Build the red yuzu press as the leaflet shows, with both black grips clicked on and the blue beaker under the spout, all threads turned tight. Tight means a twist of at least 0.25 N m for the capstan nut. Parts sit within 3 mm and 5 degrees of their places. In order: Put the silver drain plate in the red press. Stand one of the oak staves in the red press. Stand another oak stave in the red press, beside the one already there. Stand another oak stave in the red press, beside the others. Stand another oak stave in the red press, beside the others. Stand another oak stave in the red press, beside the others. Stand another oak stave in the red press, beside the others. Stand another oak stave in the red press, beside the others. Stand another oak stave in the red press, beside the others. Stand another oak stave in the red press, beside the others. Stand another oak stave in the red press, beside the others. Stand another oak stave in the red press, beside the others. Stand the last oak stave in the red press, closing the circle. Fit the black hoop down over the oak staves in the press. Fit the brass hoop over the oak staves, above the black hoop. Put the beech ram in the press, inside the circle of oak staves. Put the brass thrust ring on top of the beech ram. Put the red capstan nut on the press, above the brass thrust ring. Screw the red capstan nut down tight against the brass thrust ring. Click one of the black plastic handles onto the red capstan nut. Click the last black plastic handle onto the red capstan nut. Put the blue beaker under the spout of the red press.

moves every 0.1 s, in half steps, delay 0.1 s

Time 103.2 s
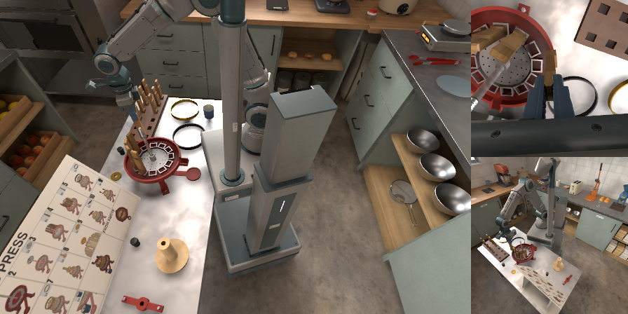C553 R409652412500600499459501591008e486551419

R505524475500470500500e489504491
R501524493
hold
hold
hold
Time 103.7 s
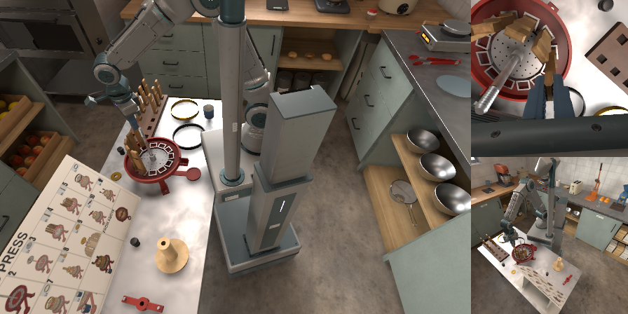C553 R410654404500600500435500576008e486551417

hold
R500500500
R500510500
R500526500
R500536500499500502500
R500534500
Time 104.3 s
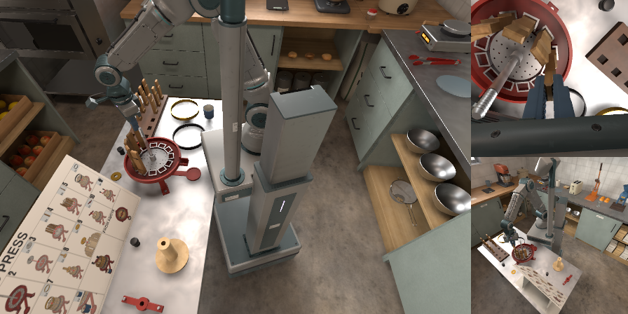C553 R410657404500600500435500576008e484552417

R500522500
R500510500
hold
hold
R500502500500500500520
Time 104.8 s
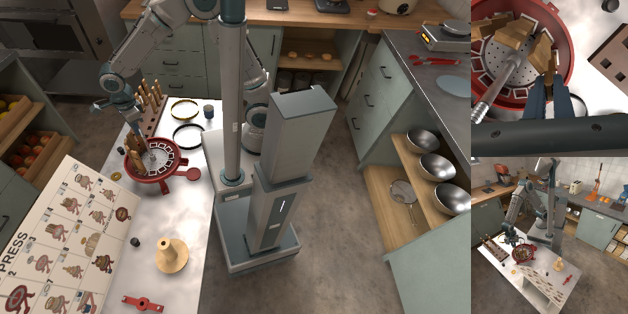C553 R410662404499600499435500576008e482553417

hold
hold
hold
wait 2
R500470500
R500440500
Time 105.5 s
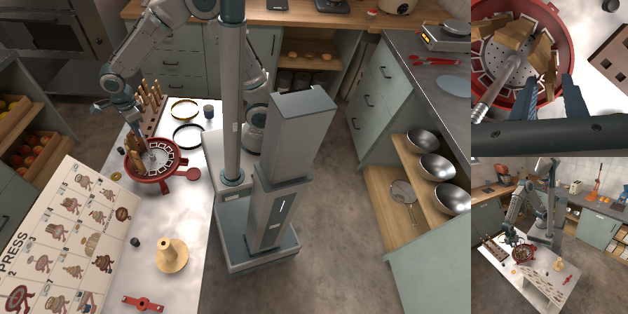C553 R410662404499600499435500576028e482553417

R500422503500502500500
R498426509500508500500
R486458533498536499500
R475496560498566499500
R467524576500582497500
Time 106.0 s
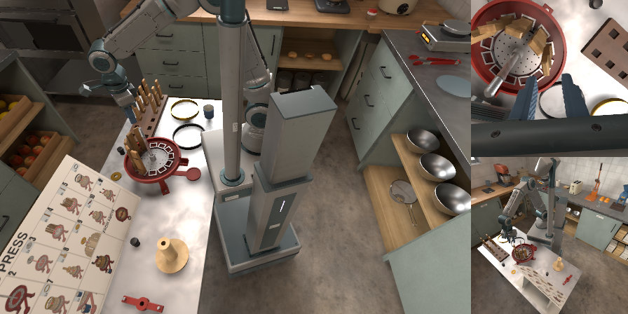C553 R409646407499600499444500583028e489550417

R466530578501584498500
R470532576500584500500
R470532576500582500500
R468532577500582500500
R468532577502584501500
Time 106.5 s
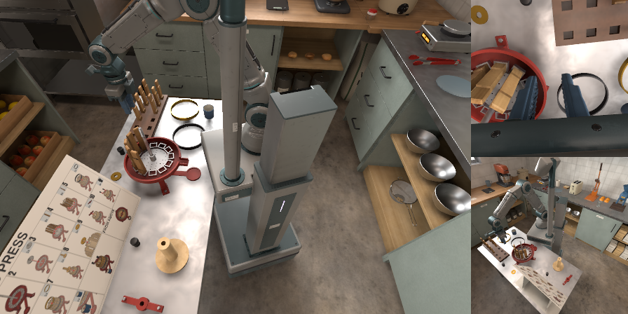C553 R400654427500600499518501598028e479555422

R468532577502584501500
R468530574500582500500
R467530576500582500500e453536511
R468532577500584500500
R470534576502584501500
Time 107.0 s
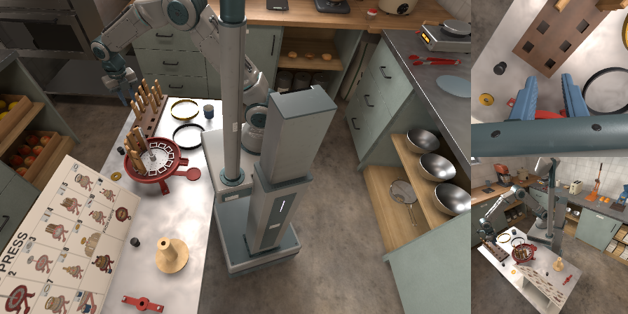C553 R391662448500600499582500558028e466564426

R471538574502580501500
R475554560500566500500
R482570545500550500500
R490568525502528501500
R498550509
